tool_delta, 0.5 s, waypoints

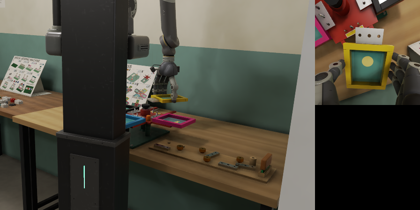R 63 313 1586, 0 100 0, -46 1 89, 124, tips 0 -74 176, 30 73 179, 0 73 179, -30 73 179. Base. Camera 1267, 1 22 97, 100 -5 0

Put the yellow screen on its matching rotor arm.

R533485515501500443485t500519502i500490501m500490501r500490501 B500500500
